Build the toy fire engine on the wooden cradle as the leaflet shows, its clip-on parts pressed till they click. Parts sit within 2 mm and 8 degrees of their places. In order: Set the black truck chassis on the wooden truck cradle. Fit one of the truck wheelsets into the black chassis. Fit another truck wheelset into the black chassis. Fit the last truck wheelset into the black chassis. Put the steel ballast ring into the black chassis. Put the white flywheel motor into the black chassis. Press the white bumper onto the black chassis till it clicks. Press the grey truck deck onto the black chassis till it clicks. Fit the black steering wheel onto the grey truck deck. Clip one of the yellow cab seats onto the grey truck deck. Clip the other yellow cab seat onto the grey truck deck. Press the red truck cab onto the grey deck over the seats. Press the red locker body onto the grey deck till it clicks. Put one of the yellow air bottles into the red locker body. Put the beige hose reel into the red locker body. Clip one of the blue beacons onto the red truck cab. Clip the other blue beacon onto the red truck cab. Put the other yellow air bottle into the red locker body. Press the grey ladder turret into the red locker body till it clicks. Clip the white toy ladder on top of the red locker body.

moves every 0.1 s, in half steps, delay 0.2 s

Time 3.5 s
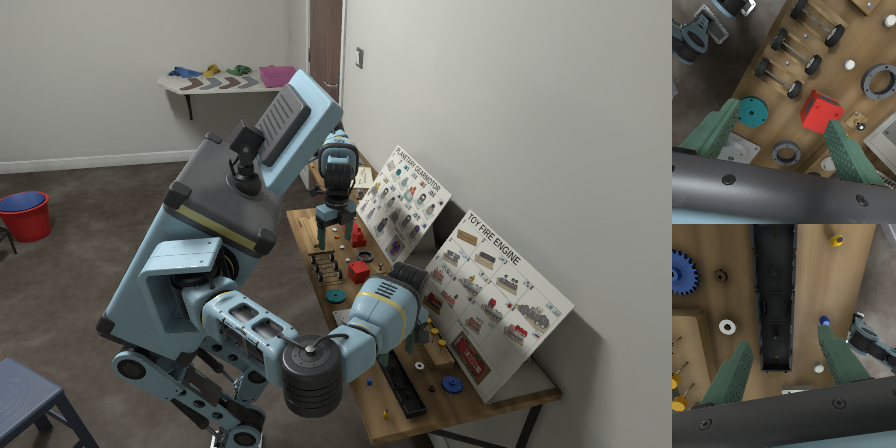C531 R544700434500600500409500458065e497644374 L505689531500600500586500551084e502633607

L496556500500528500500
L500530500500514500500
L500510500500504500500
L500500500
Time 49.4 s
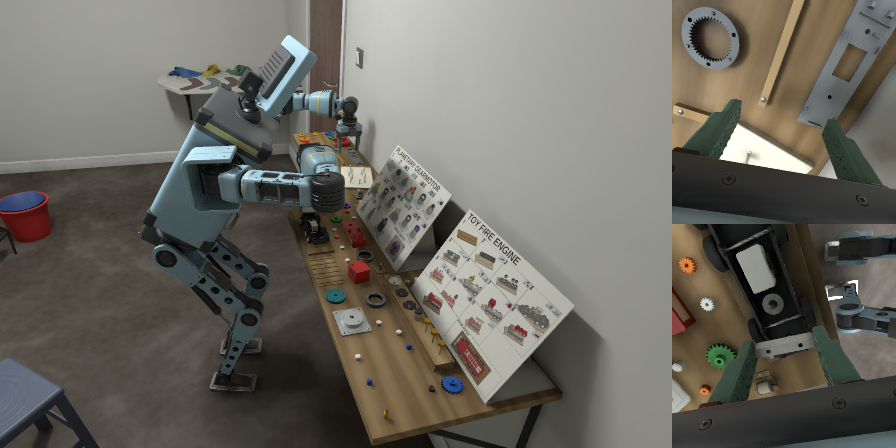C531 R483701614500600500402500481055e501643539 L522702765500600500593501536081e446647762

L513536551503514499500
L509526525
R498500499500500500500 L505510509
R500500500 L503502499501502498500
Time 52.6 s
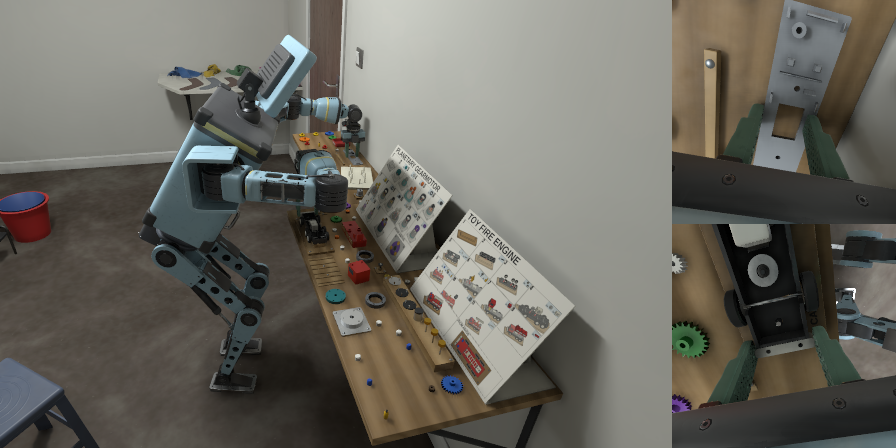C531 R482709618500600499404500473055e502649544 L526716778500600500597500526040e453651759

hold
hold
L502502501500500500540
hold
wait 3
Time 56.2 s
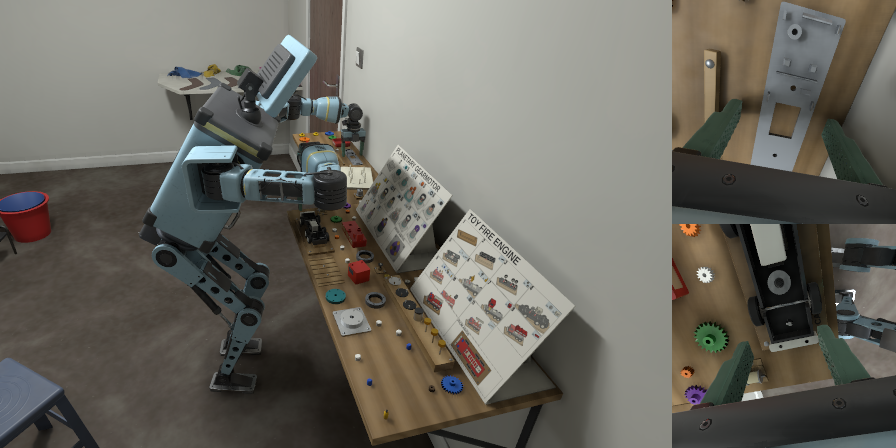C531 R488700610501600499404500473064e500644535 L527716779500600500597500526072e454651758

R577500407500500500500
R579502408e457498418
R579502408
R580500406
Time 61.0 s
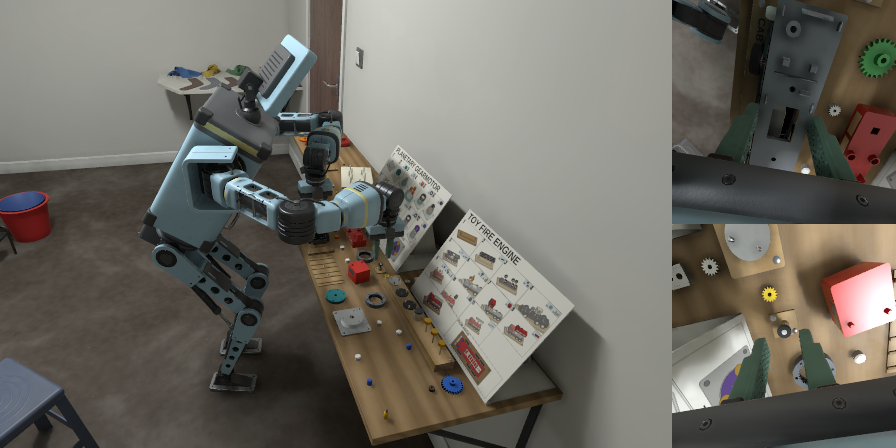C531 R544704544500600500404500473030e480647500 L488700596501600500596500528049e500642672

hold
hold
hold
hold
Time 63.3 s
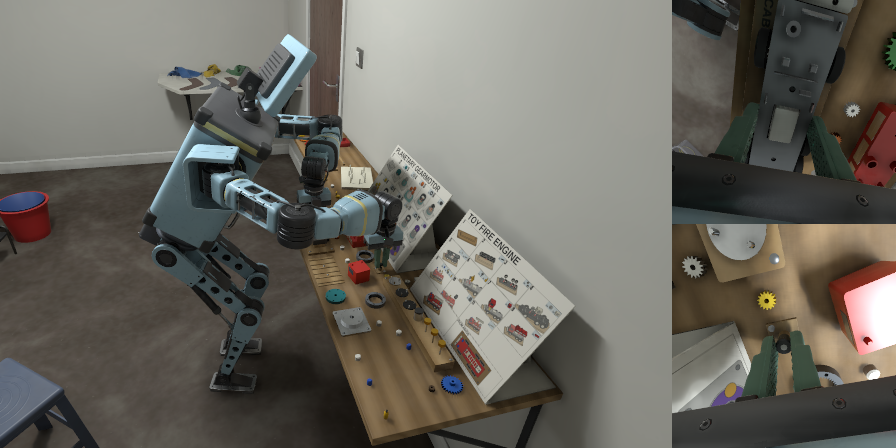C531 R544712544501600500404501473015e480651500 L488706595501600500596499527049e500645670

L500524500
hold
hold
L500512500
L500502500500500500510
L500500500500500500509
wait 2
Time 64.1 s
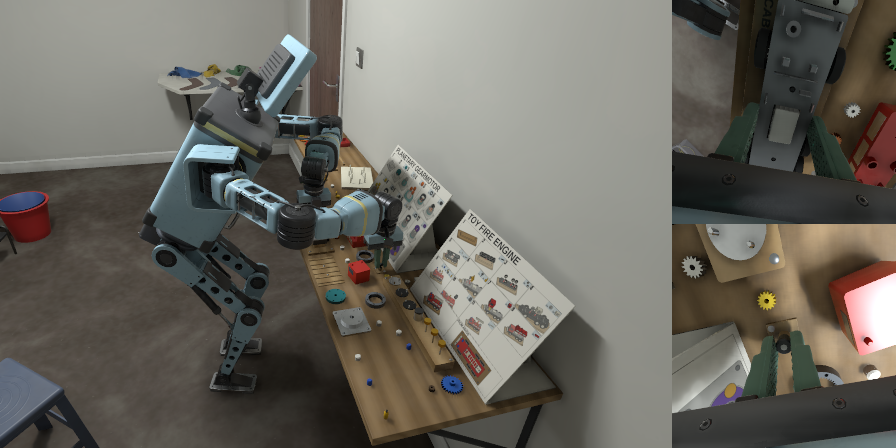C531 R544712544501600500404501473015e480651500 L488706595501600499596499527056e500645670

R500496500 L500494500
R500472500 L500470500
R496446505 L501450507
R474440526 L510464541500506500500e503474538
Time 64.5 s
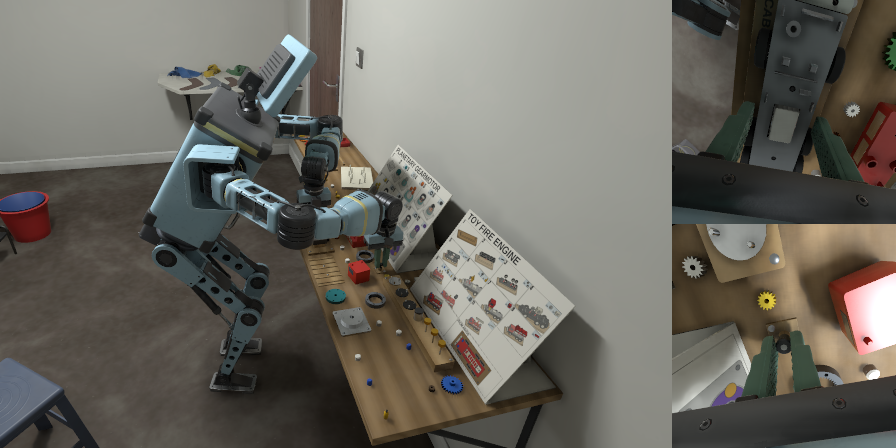C531 R544710544501600500404501473015e480650500 L488704595501600499596499527058e500644670

R451450553 L523490579502512501500e507486581
R433466576 L529502604500516500500
R422480584 L529506610500518500460
R418488589e513490514 L531506611502520501500
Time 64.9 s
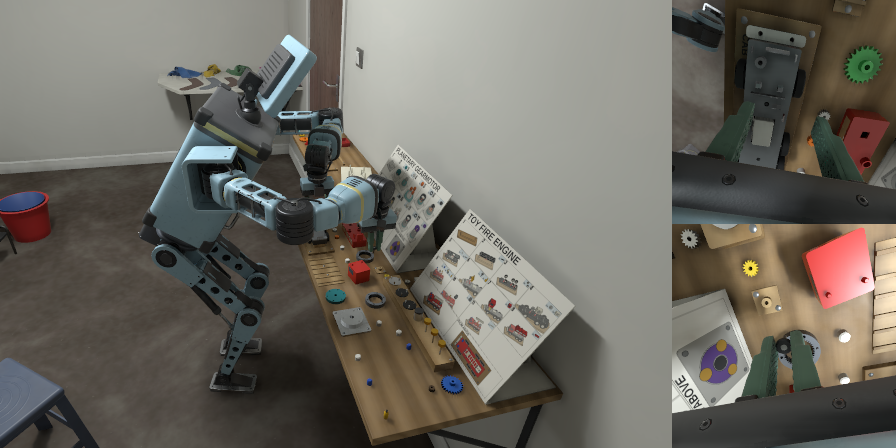C531 R534699554501600500404501473015e479646499 L492699610501600499598499520058e500641686

R417490591e519484521 L531506611502522501500
R416492590 L531506611502522501500
R417492591 L532504614502522501500
R416494590 L530506613502520501500e454502607
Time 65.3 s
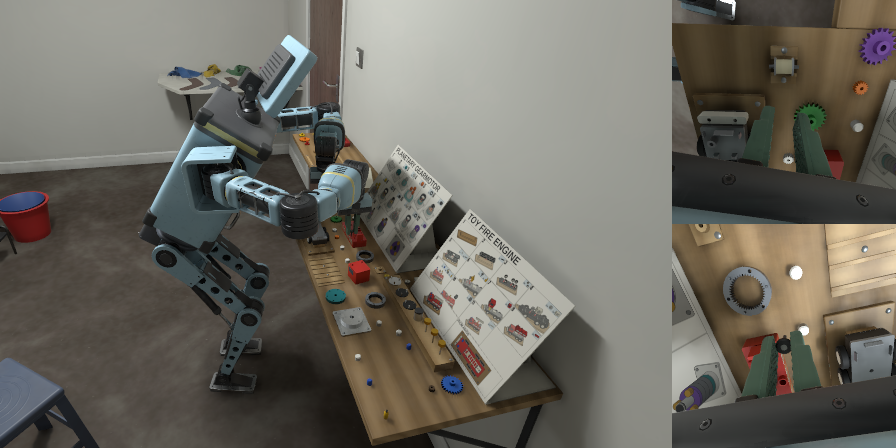C531 R516696574501600500404501473015e483643504 L499700634501600500600499504018e496643711

R418492589 L530506608500520500500e449500593
R418492589 L528506597500518500500e450506581
R419492587 L523510584500514500500e453506565
R425498579 L517518568502510501500
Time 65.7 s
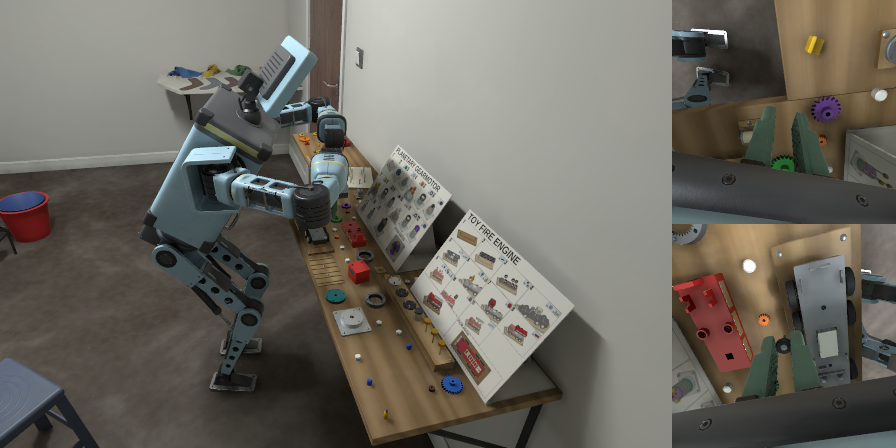C531 R498694594501600500404501473015e492641517 L505702658501600500599499488018e485644732

R436500568 L514518549503508499500
R449510554500500500500 L506516527
R463512541
R480510522
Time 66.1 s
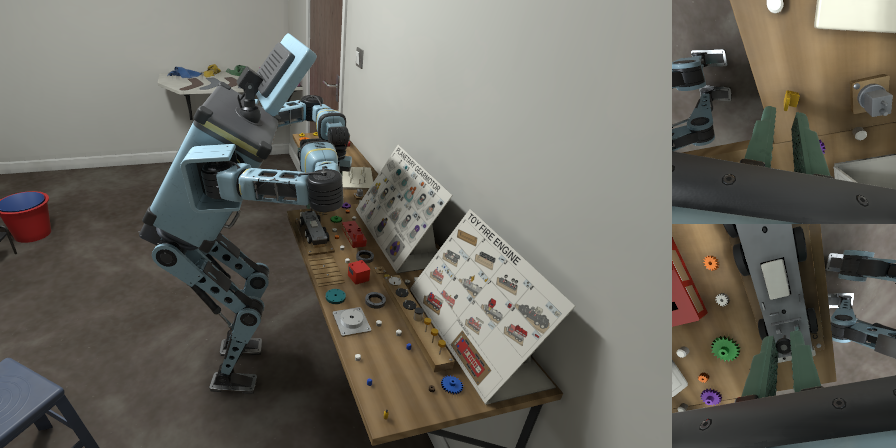C531 R483695609501600500404501473015e499640534 L507705669500600501598500482018e479646740

L501498498
R500500500
hold
R500500500 L500504500e502510501
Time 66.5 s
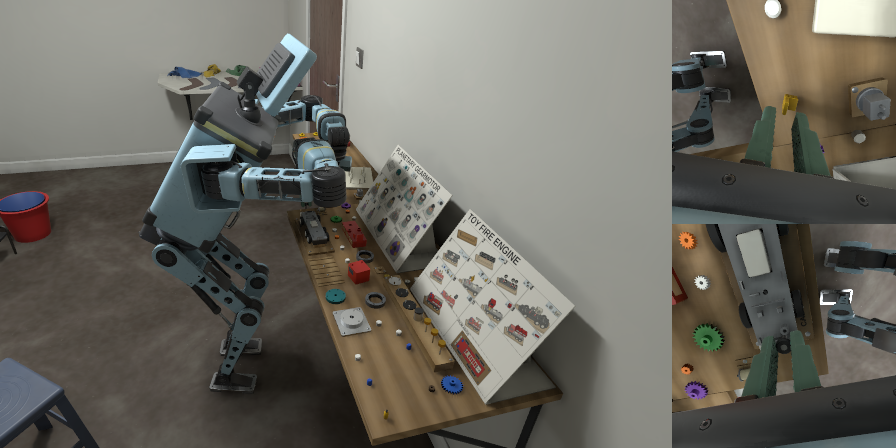C531 R481696612501600500404501473015e500640537 L507705669501600501598500482018e479646740

R500504500499500497500 L503520499
R500508500497500497500 L503536499
R502510501 L503538499
R500514500 L500536500498500499482
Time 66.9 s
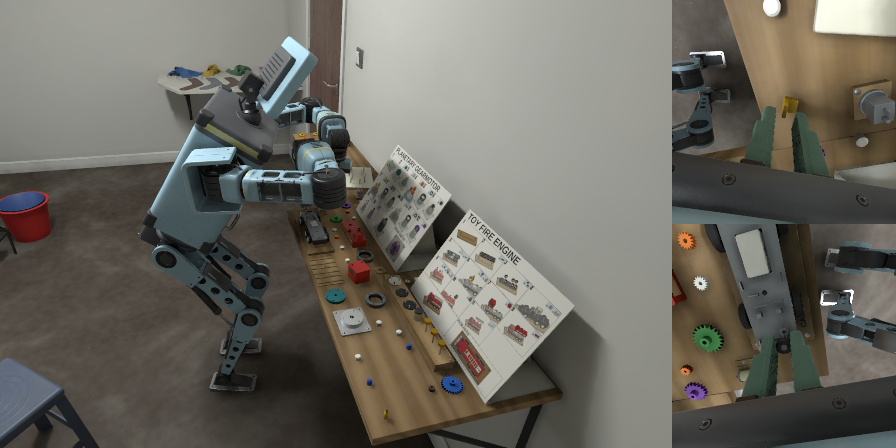C531 R481697612503600499404502473015e501641538 L508709669501600501598499483018e479649740

R501512498 L500520500
R500510500
R500510500 L500502500
R500510500
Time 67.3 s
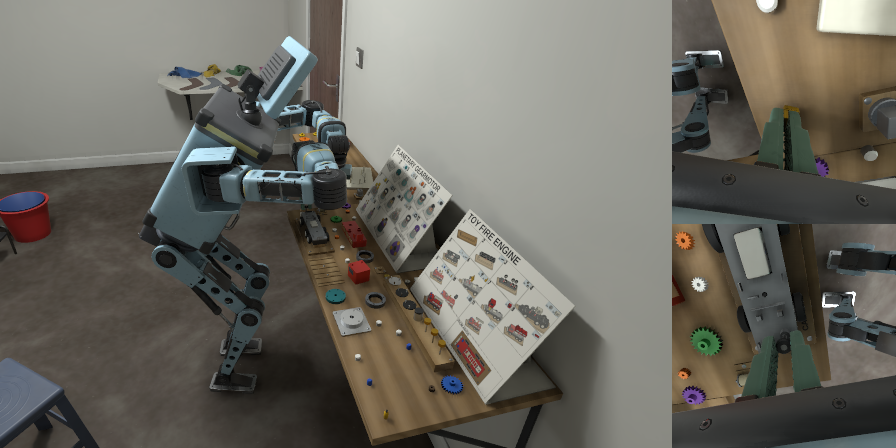C531 R481700612503600499404502473015e501643538 L508714669501600500598499483003e479651740

R500510500
R500510500
hold
hold
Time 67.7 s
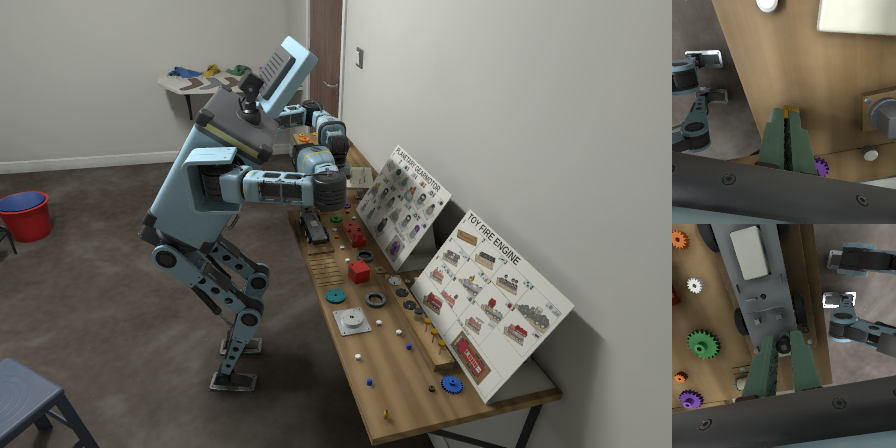C531 R481702612503600499404502473015e501644538 L508714669501600500598499482003e479651740

R500502500500500500510
R500502500500500500509
hold
hold
R500496500 L500496500
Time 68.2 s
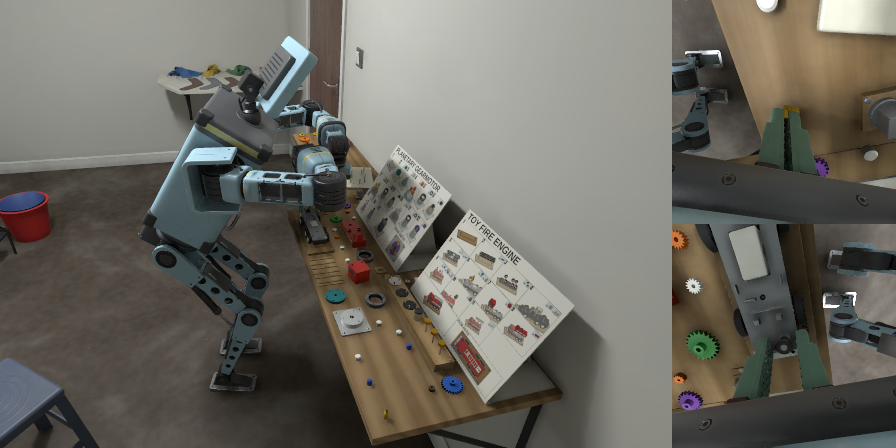C531 R481702612503600499404503473024e501644538 L508714669501600500598499483003e479651740

R500478500 L500472500
R505460493 L498446495500494500500
R522470464500498500500 L487438470501470503500e517468481
R540490428500496500500 L477446442501446503500e533464458
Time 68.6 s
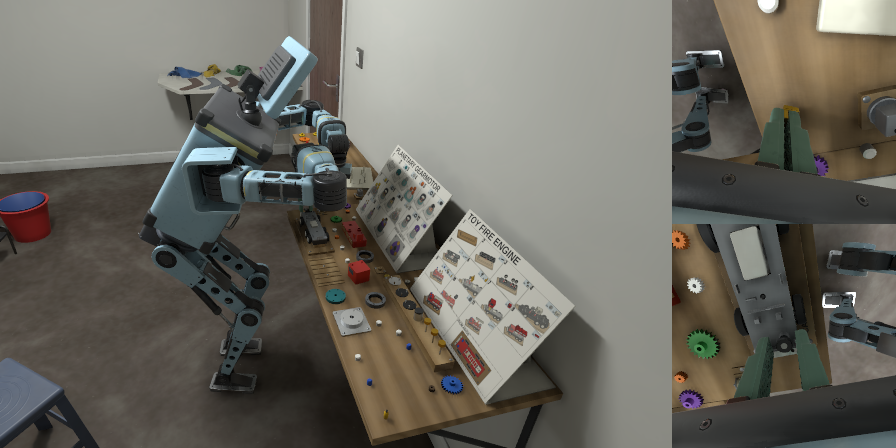C531 R481700612503600499404502473024e501643538 L508711669501600500598499483003e479650740

R554500405500494500500 L471460425500434500500
R556502400499494502540 L469474421500430500500
R557500403501494503540 L467484425500430500500
R558500401502492501540e435506407 L469488426499430502500
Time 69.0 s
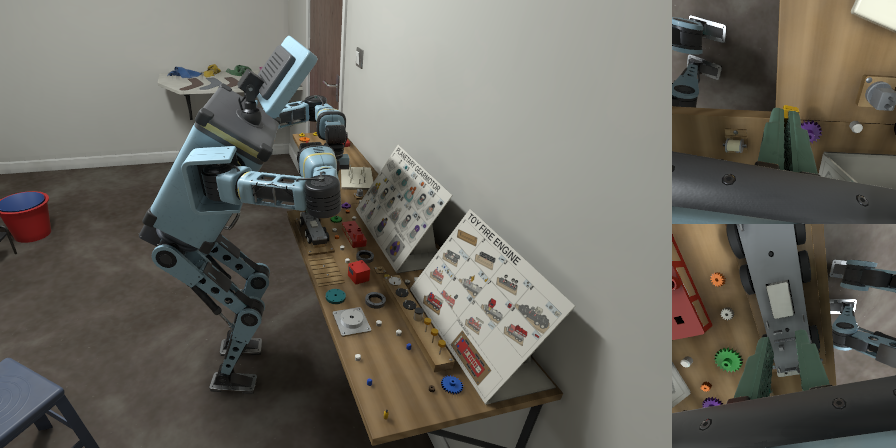C531 R490696595503600499405503470024e492643516 L503699656501600500597499524003e487643729

R559500399500492500527e436504420 L471490426499430502500
R558498401500492500500e438502432 L472490429500430500500
R558500401499492502500 L472490429498430499500
R558500401497494501500 L470490428498430499500
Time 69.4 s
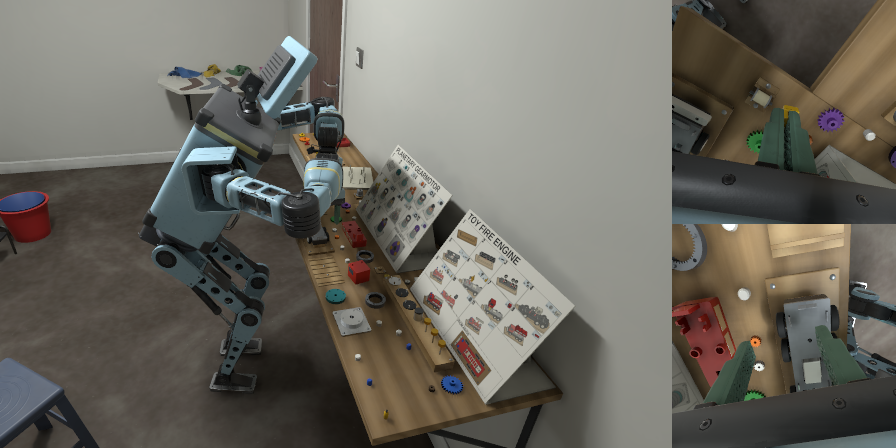C531 R503696573502600501406502465066e478644498 L496697640500600501572499570003e495640714

R558500401498494499500 L469490426500428500500e519476421
R557500403500492500500 L469490426500430500500
R551504411500494500500 L470490424500432500500
R546506424500496500500 L468494423500432500500
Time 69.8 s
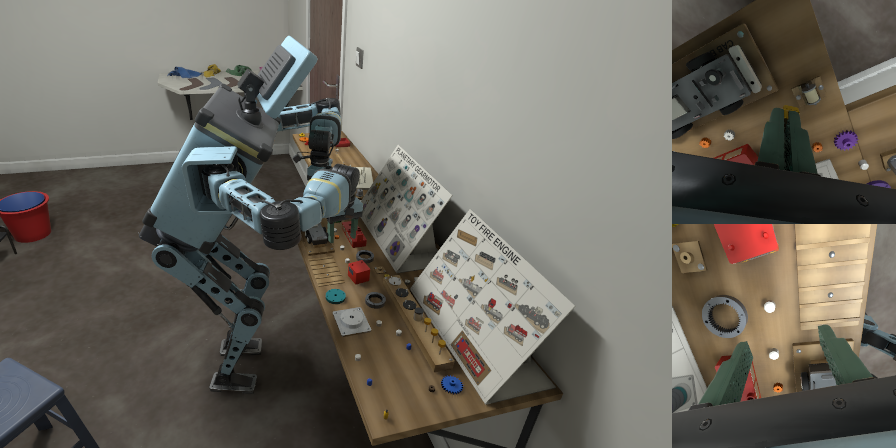C531 R516696551501600500408501460066e468646489 L490694624501600501526499597003e499636697

R536512441500496500500 L471502431498442499500
R526516455 L478508445498456499500
R515510476498498499500 L487506468500476500500
L497502492500492500500
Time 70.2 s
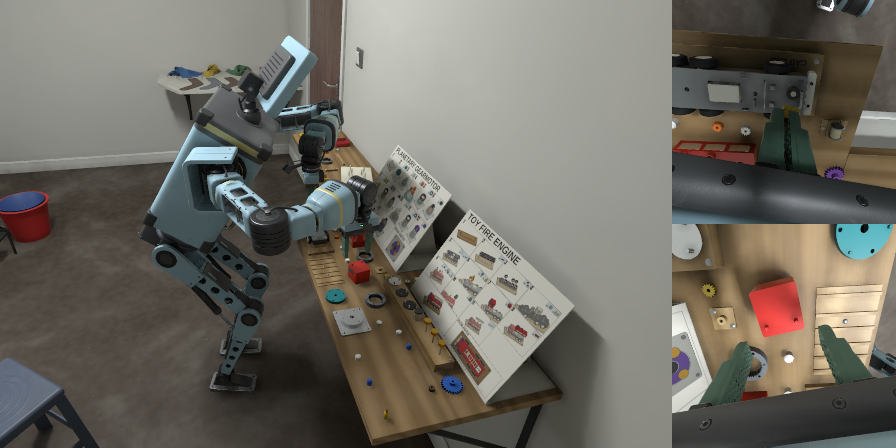C531 R525698536500600501410500457066e465647487 L483694608501600501480499598003e500634681

R499500502
hold
R500504500 L500502500
R500520500 L500508500499500497500
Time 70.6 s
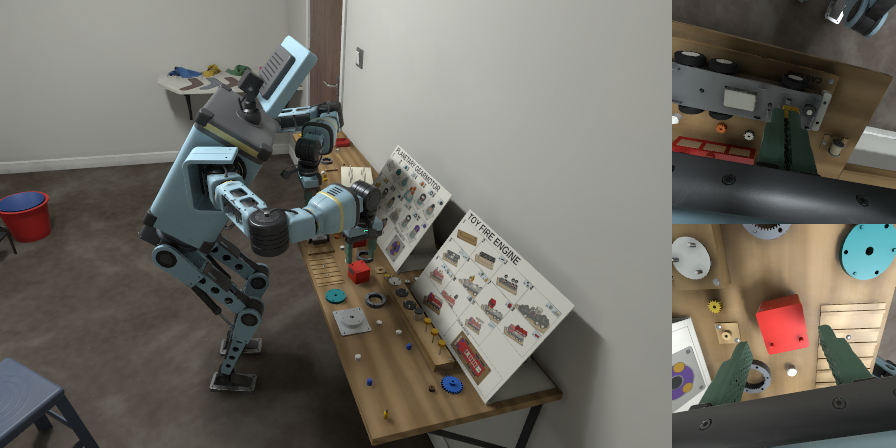C531 R526699534500600500410500456066e464647487 L483694606501600501473500596003e500634679

R502538501 L500516500500500496500
R500546500e500510500 L501526503
R499546502e500508500 L500532500
R500538500 L500526500
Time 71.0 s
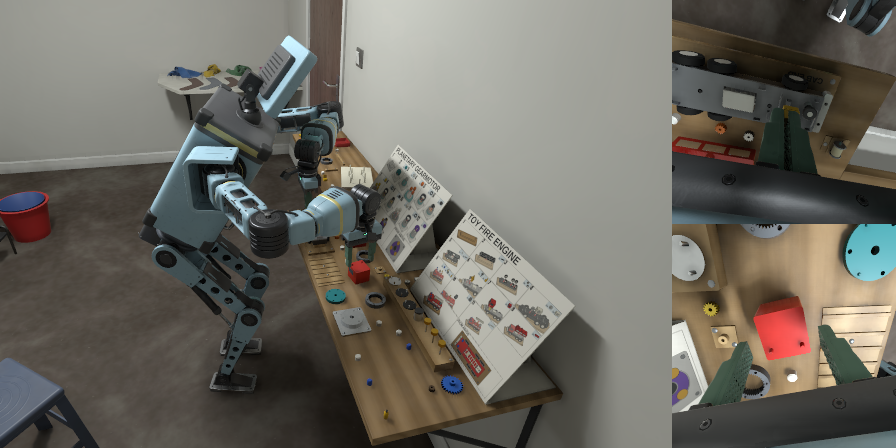C531 R526704534500600500410500456066e465649487 L483697606503600501473500596003e500636679

R500526500500500500474 L500518500
R500512500 L502514501
L502516501
L502516501
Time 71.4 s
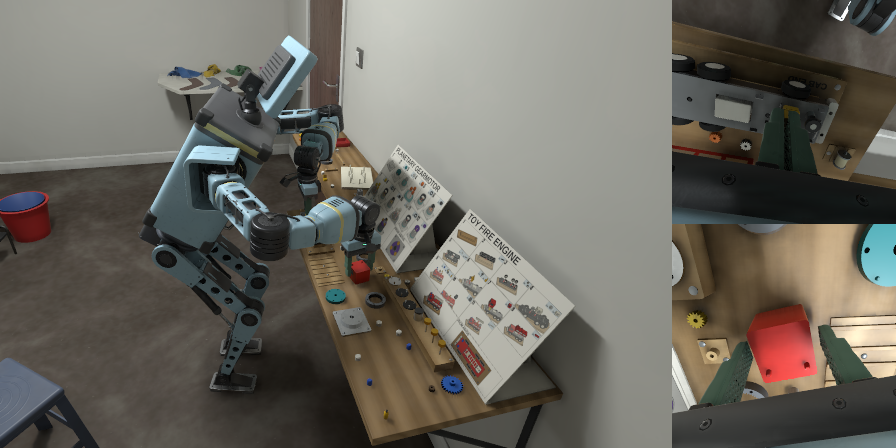C531 R526712534500600500410500456053e465651487 L482702606503600500473500596003e500638679

L502520501
L501520503
hold
hold
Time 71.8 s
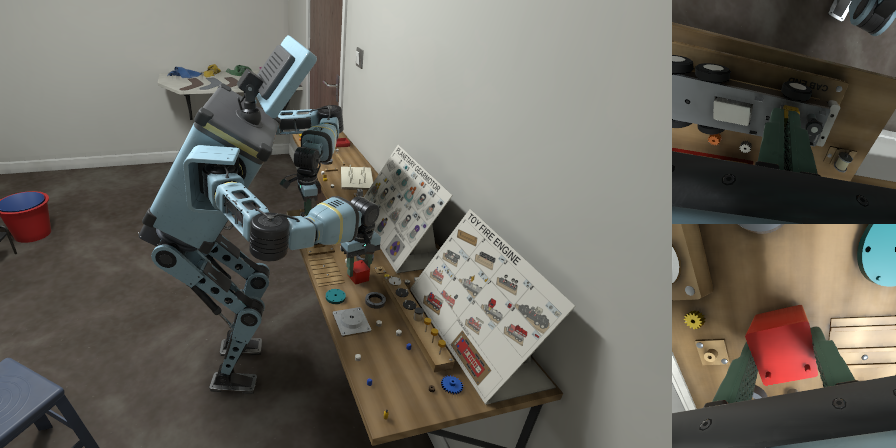C531 R526712534500600500410500456049e465651487 L482702605503600500473501596003e500638679

hold
hold
hold
R504500500
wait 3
L501510503e499494497
L501502503502500501510e499494497
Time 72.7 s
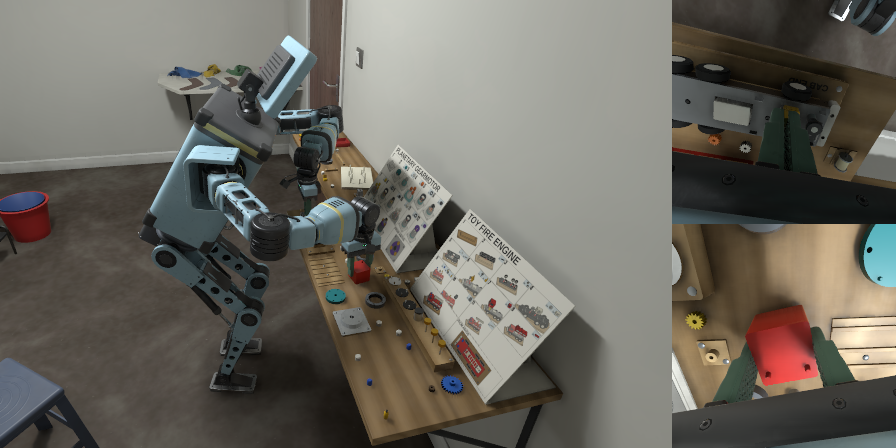C531 R526712534500600500410500456049e465651487 L482702605503600500473501596003e500638679

R500500500 Le500498500
hold
L500498500
R500498500 L500494500
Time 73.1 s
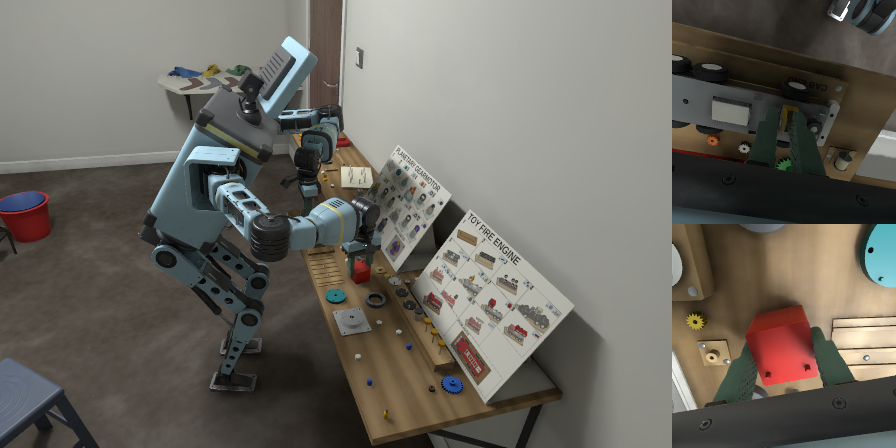C531 R526712534500600500410500456049e465651487 L483703606502600501473500596013e500637679

R500482500 L500472500
R500462500 L501452507
R500448500 L505466544
R500440500 L510492583
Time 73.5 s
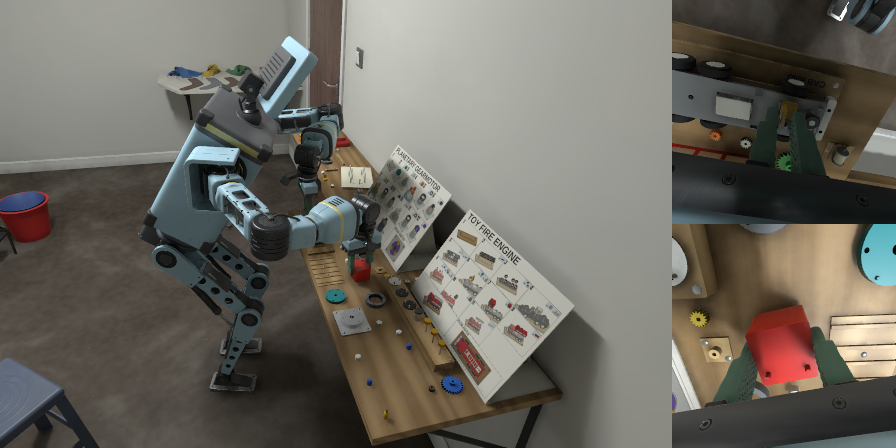C531 R526708534500600500410500456049e465650487 L483697606503600501473500596013e500634680

R499444502 L514506608
R499454502 L516510616499502502505e480502622
R500476500e500486500 L515510617e470504626
R501492498 L515508617
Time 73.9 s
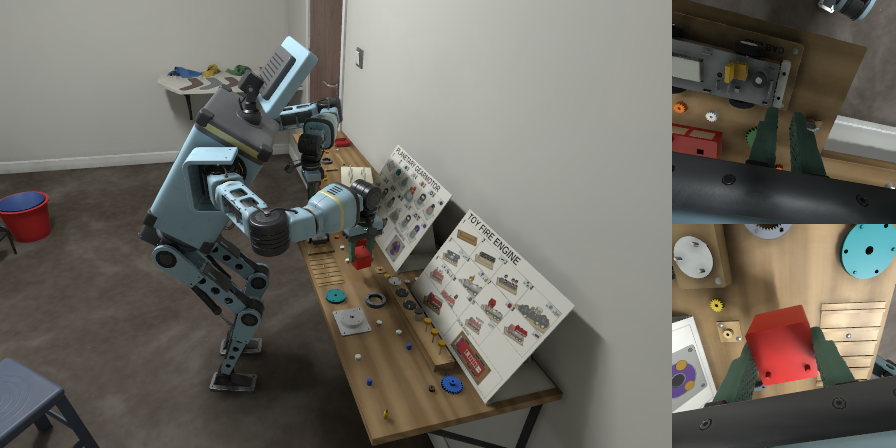C531 R526696534500600500410500456049e465647487 L485697628502600500473500596017e497635703

L517508618
L515508617
L515508617
L517508618501502503500e414512604
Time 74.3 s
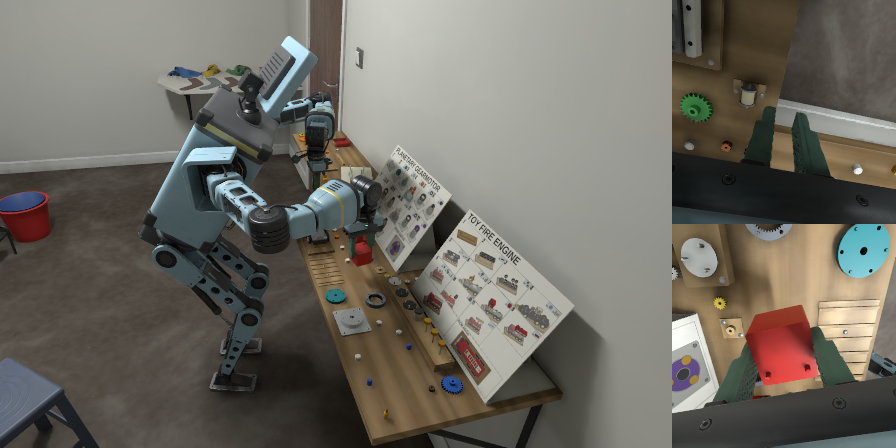C531 R526695534500600500410500456049e465645487 L488698654502600500474501596018e486638730

L517508618e407510595
L515508617e401514584
L514508619
L516508616
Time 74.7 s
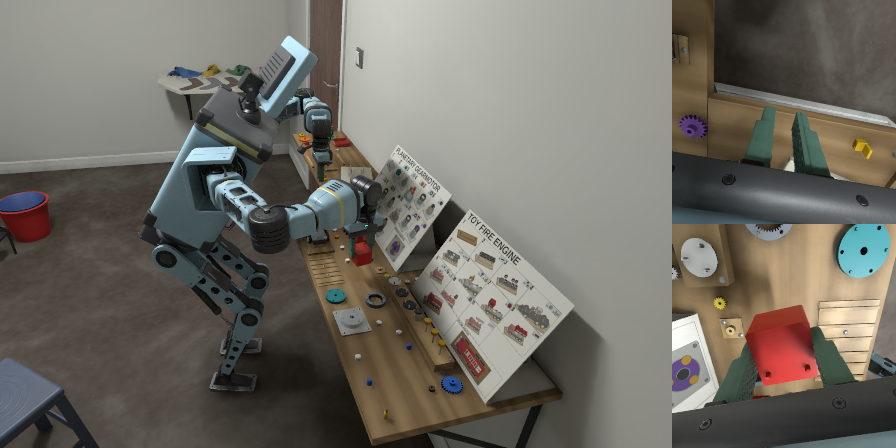C531 R526695534500600500410500456049e465646487 L492700680501600500475500597018e465641752

L515510607
L513512591
L509516571
L508520553502502501500
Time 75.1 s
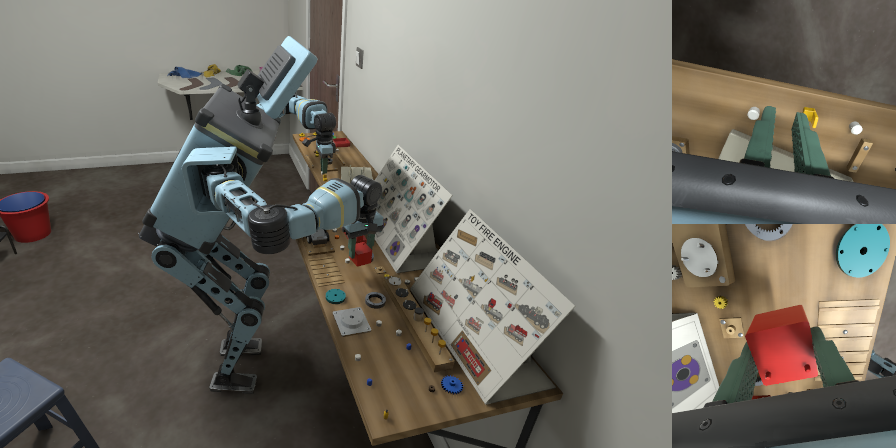C531 R526695534500600500410500456049e465646487 L494703703500600500474500597018e445646762

L505514528
L501504509500500500500
R500500500 L500500500
hold
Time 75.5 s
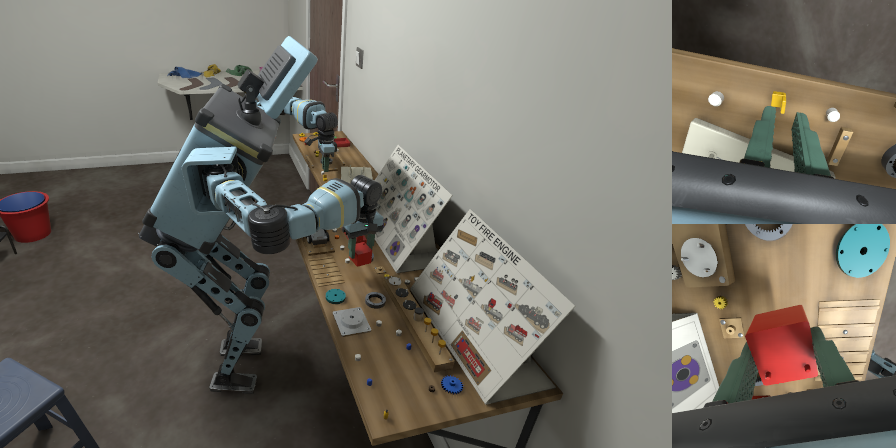C531 R526695534500600500410500456049e465646487 L495705711500600501475499597018e440647764

hold
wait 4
R499500502 L499520497500490500500
L499538497500482500500
R500500500 L500542500
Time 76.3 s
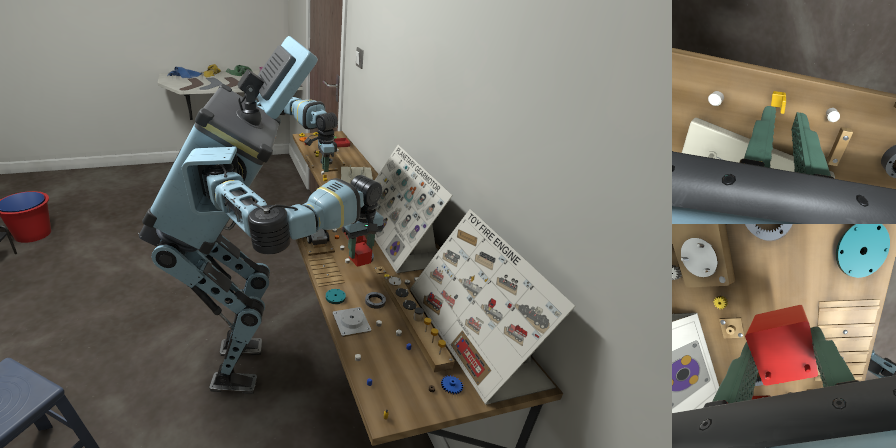C531 R526695534500600500410500456049e465646487 L495706711500600501474499597018e441648764

L500534500500496500500
L500520500e502494501
L500506500e500494500
hold
